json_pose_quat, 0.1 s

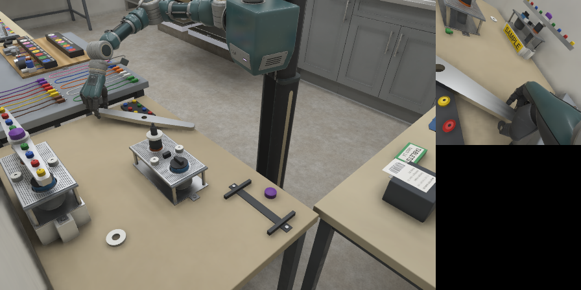R 579 -188 832, -1 -1 -100, 64 77 -1, 23, tips 15 20 124, 15 73 126, 6 43 74, -10 40 66, -21 39 59. Base. Camera 666 937 1458, -36 -71 -60, -89 46 -1
{"arm": {"position": [0.579, -0.188, 0.832], "rotation": [0.002, -0.339, -0.941, 0.004], "gripper": 0.023, "thumb": [0.015, 0.020, 0.124], "index": [0.015, 0.073, 0.126], "middle": [0.006, 0.043, 0.074], "ring": [-0.010, 0.040, 0.066], "little": [-0.021, 0.039, 0.059]}, "base": [0.000, 0.000, 0.000]}

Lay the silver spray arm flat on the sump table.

{"arm": {"gripper": 0.017, "thumb": [0.015, 0.023, 0.124], "index": [0.015, 0.068, 0.126], "middle": [0.006, 0.044, 0.074]}}
